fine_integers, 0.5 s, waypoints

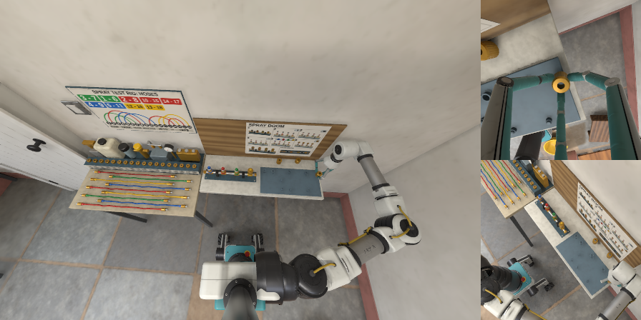R 540 -489 35, 0 0 -100, -80 -60 0, 27, tips 0 -20 199, 17 10 199, -17 10 199. Base. Camera 123 -11 981, 47 1 -88, 1 -100 -1
53974,-48912,3492,-28102,13944,-22,2712,0,-1967,19891,1739,968,19898,-1742,1044,19924,0,0,0

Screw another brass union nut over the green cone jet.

53962,-37512,7748,-30628,6715,-21,1176,0,-914,19641,327,172,19401,-400,189,19478,0,-2,2
